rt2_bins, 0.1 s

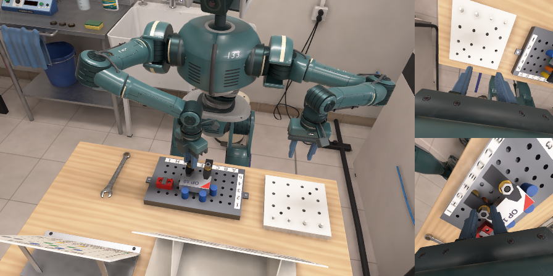R 347 -31 81, 0 0 -100, 62 78 0, 26. L 343 310 187, 0 0 -100, 2 -100 0, 46. Base. Camera 1059 107 874, -72 -9 -68, -16 99 5

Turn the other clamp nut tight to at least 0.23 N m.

0 128 128 132 128 128 128 181 128 128 128 128 128 128 149 128 128 128
